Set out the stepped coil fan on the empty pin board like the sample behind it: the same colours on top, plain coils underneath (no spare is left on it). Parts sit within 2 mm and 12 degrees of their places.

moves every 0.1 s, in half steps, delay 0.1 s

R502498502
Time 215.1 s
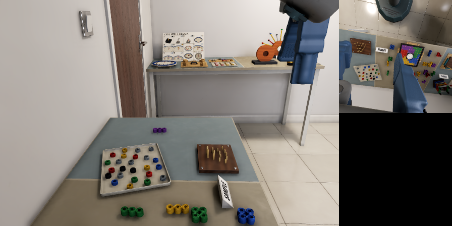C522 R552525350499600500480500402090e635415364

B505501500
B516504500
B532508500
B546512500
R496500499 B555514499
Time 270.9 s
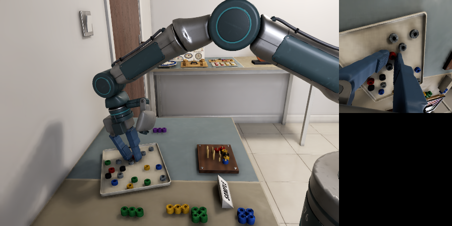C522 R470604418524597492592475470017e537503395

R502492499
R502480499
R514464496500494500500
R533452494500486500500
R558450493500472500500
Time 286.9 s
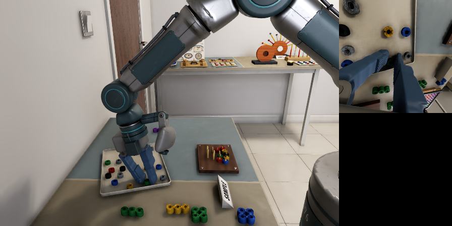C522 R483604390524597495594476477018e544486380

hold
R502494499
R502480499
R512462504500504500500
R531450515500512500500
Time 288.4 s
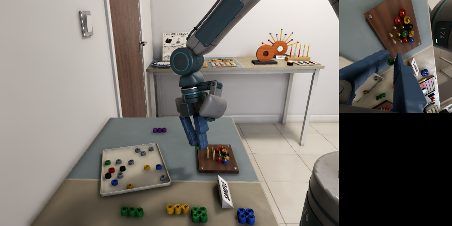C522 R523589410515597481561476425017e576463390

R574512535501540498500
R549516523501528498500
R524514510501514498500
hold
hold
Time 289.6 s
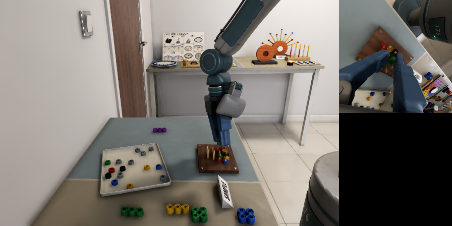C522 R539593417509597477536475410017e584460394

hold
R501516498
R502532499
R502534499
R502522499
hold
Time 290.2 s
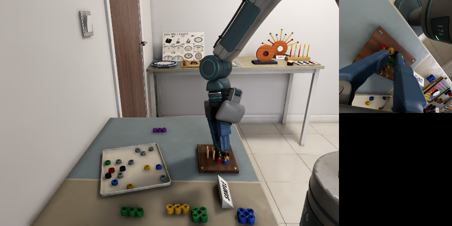C522 R539598418510597477536475410017e582462396

hold
hold
R501498498500500500510
R501498498
hold
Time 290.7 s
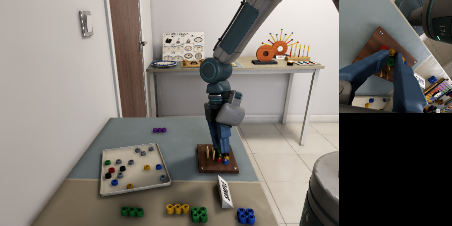C522 R539599417509597477536475410017e581463396

R501498498
R500490500
R500470500500502500497
R488456499
R464456496500504500500
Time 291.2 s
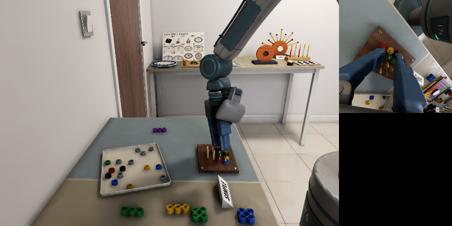C522 R539595417509597477535475410024e583462395

R434468492500506500500
R409478490500510500500
R395486490500512500500
R389492491500514500500
R392496490500514502500
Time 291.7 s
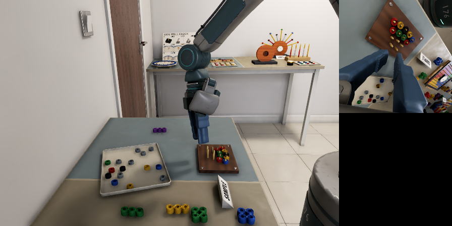C522 R519589416508597476529475407019e577464393

R392498490500514502500
R392500491500514502500
R390504489500514502500
R390508490500512502500
R392514491502512502500
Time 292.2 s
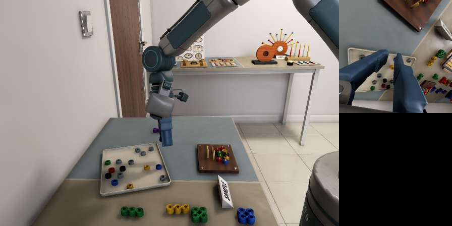C522 R491589413505597475517475405019e562474395

R396520491500514502500
R406526490500514502500
R428530494500512502500
R456528496500508502500
R480520498
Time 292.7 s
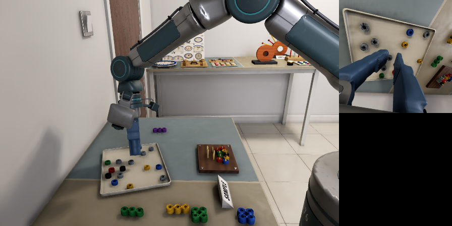C522 R468596412503597475507475403019e547489396

hold
hold
hold
hold
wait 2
R502508494
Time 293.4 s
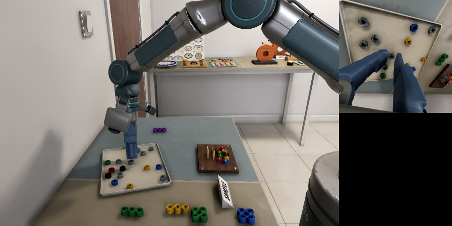C522 R467598411502597475507475403019e545492396

R504518490
R504524490
R502522496
R502518500
R500512500
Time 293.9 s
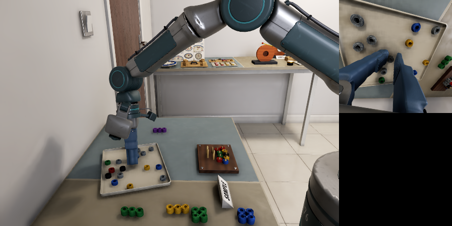C522 R467603410502597475507475403019e544493396

R500504500
hold
hold
R502500498500500500494
hold
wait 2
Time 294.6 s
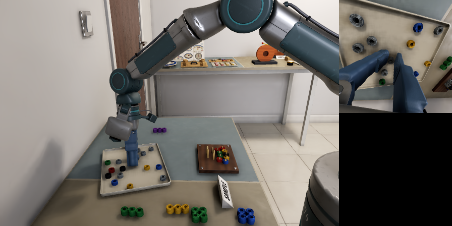C522 R467604410502597475506475403017e543494396

hold
hold
R502494498
R502480498500500500506
R514462499
R534448501
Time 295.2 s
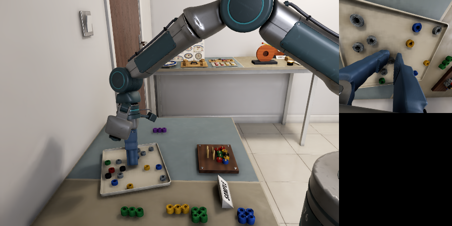C522 R467602410502597475506475403017e543494396

R566448503
R592456504
R612466505
R618472505
R620478507
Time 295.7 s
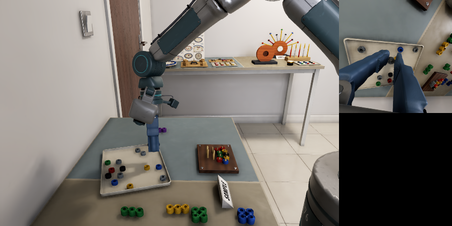C522 R487592412501597475506475403017e557478395

R620484507
R620490505502498498500
R620494505
R618500505500498498500
R610506506
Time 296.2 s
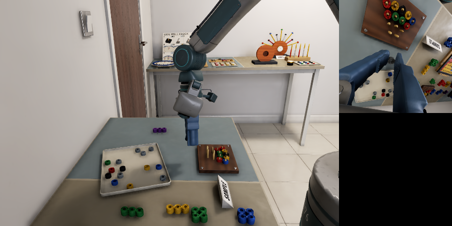C522 R516589413501597475507475403017e575464393

R588512505
R558516502
R530514499
R512506500
hold
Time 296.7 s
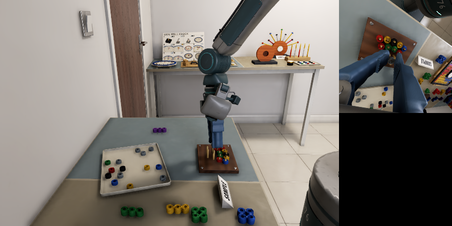C522 R533593414502597475507475404017e584460393

hold
hold
R500508498
R500516496
R502520496
R502516498
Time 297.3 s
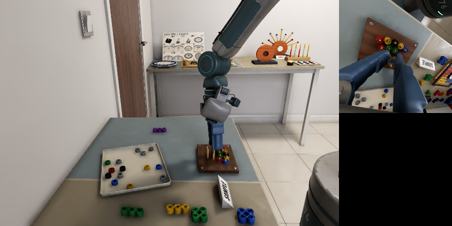C522 R532595414502597475507475404017e583461394

R502510498
hold
hold
R502498498500500500510
hold
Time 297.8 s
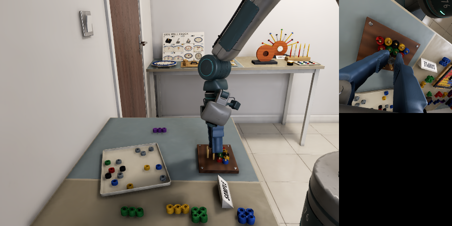C522 R533597414502597475507475403017e581462395

hold
R502502500
R500494500
R500482500500500500497
R486472500
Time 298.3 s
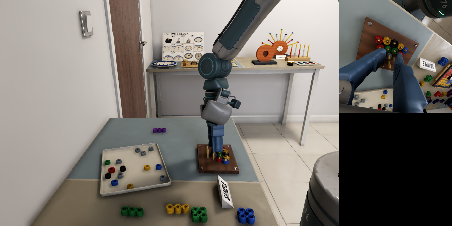C522 R532595414502597475507475403026e582461394

R462466499
R430470496
R404478497
R390486497
R386492497
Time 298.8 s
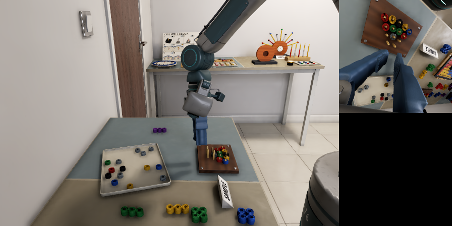C522 R517589414502597476507475403019e578463393

R386496495
R386498495
R386502497500502502500
R386504497
R386508497
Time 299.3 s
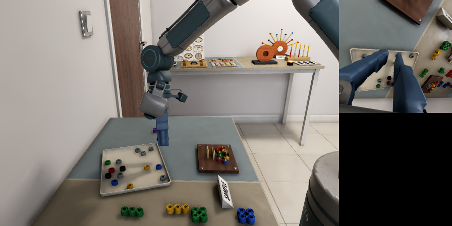C522 R488589413503597475507475403019e561474395

R386512498
R392520498
R402526497
R424530496500502502500
R452530498
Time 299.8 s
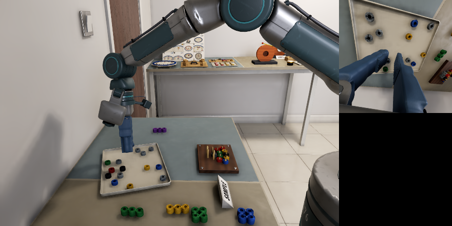C522 R461594413503597475507475403019e544493397

R480520501
R496508500
hold
hold
R502508494
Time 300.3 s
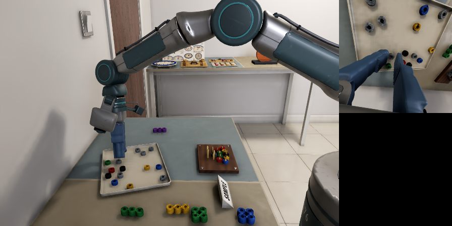C522 R457598413502597475506475403019e539501397

R502518490
R502524490
R502522496
R504518498
R502512500
